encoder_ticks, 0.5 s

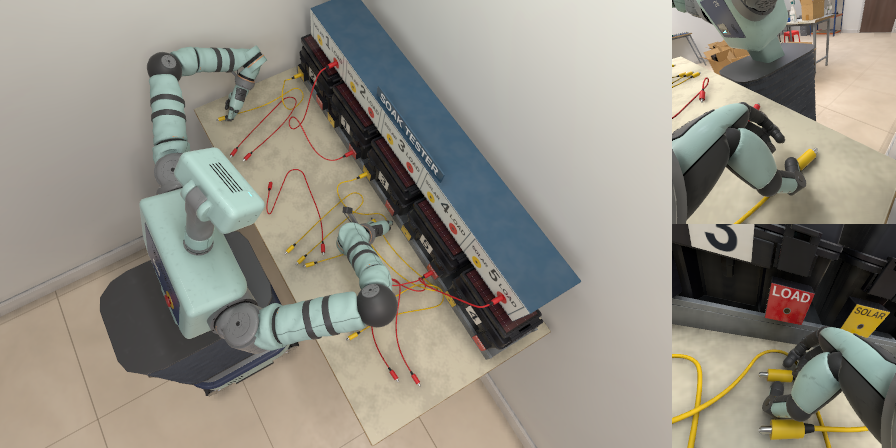R joints 127 53 -122 117 -158 57 -41, 592 -76 0, 19 45 -87, 92 -38 0, 12, tips 14 22 90, 14 57 91, 5 36 62. L joints 111 100 -120 86 -98 136 25, 345 498 31, -52 24 -82, 41 91 1, 13, tips 14 -21 91, 14 -57 92, 5 -37 62. Torso joints 109. Base. Camera 207 -456 1265, 20 32 -93, 87 -49 2
3495,2655,662,3379,249,2701,1576,12,14,22,90,14,57,91,5,36,62,3314,3181,688,3024,932,3592,2333,13,14,-21,91,14,-57,92,5,-37,62,109,0,0,2048

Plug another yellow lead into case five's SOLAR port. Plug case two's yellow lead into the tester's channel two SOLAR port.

3489,2652,663,3376,242,2702,1580,13,14,21,90,14,57,91,5,36,62,3249,3192,687,3041,979,3495,2361,13,14,-21,91,14,-58,92,5,-37,62,109,0,0,2048
